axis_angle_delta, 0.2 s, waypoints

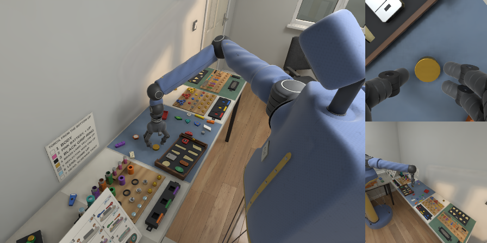R 609 -514 868, 0 0 -100, 92 40 0, 48, tips 0 -36 177, 15 34 178, -15 34 178. Base. Camera 383 504 1901, 6 -77 -63, -99 -14 7

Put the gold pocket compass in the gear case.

position: 0.0 0.0 -1.3; rotation: 0.21 0.03 0.98 0.9; gripper: 4.8; thumb: 0.0 0.0 -0.1; index: 0.0 0.0 0.0; middle: 0.0 0.0 0.0
base: 0.0 0.0 0.0
